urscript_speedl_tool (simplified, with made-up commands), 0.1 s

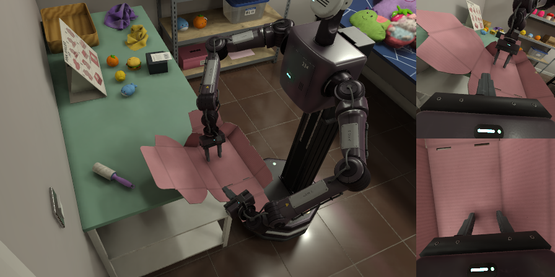R 78 1218 967, 13 95 -28, -90 0 -44, 49. L 118 1136 731, -50 28 82, 81 -19 56, 0. Base. Camera 2015, 3 75 66, 100 -4 0

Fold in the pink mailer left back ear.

right: speedl(in_tool([0.004, 0.000, 0.000, -0.01, -0.30, 0.00]), a=5)
right: rq_move(140)
left: speedl(in_tool([-0.196, -0.102, -0.024, 0.11, -0.63, 0.59]), a=5)
left: rq_move(255)
set_base([0.000, 0.000, 0.00])
